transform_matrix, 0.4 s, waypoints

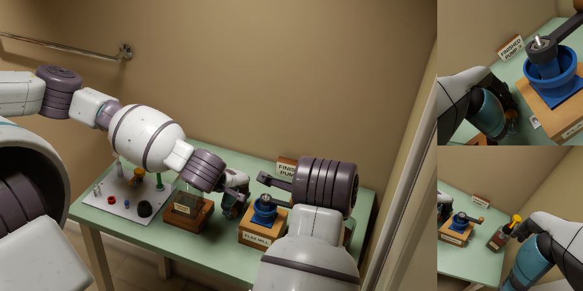R 484 -479 254, 0 0 -100, 100 0 0, 119, tips 21 -14 152, 30 130 154, 6 130 155. L 618 -192 25, 0 1 -100, -100 -7 0, 17, tips 21 -37 153, 34 -74 154, 9 -75 154. Camera -100 -635 918, 65 44 -62, 57 -82 0
right matrix: 0.000 1.000 -0.001 0.484 1.000 0.000 0.001 -0.479 0.001 -0.001 -1.000 0.254; gripper: 0.119; thumb: 0.021 -0.014 0.152; index: 0.030 0.130 0.154; middle: 0.006 0.130 0.155
left matrix: 0.074 -0.997 -0.004 0.618 -0.997 -0.074 0.006 -0.192 -0.006 0.004 -1.000 0.025; gripper: 0.017; thumb: 0.021 -0.037 0.153; index: 0.034 -0.074 0.154; middle: 0.009 -0.075 0.154

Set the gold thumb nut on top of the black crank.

right matrix: -0.001 1.000 0.000 0.484 1.000 0.001 0.000 -0.479 0.000 0.000 -1.000 0.255
left matrix: 0.057 -0.998 -0.007 0.619 -0.998 -0.057 0.006 -0.192 -0.007 0.006 -1.000 0.092; gripper: 0.002; thumb: 0.023 -0.057 0.147; index: 0.032 -0.063 0.151; middle: 0.008 -0.065 0.150
